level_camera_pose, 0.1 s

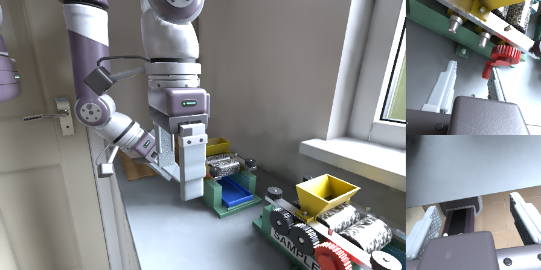R -38 137 272, -1 100 1, 47 1 -88, 94. L -73 233 447, 65 74 16, 57 -34 -74, 44. Base. Camera 304, 0 28 96, 100 0 0
R490534318499600501547501412094 L482558362565574516557466426044 B500500500

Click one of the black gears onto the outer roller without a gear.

R491534318 L478558368555581520569469435044
